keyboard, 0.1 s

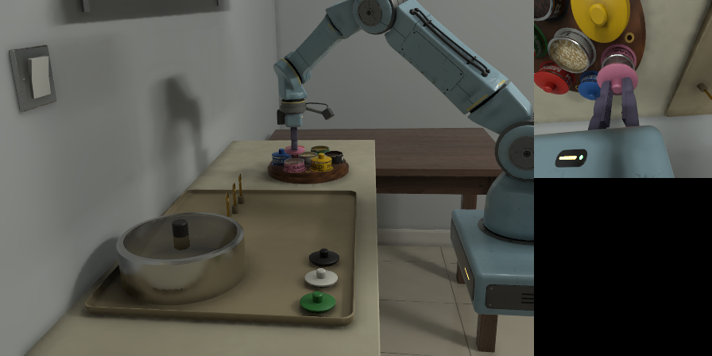R 55 360 1412, -1 100 -1, -7 -1 -100, 15. Base. Camera 457, -2 30 95, 100 5 0

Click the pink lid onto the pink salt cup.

> a1 f6 w1 x15
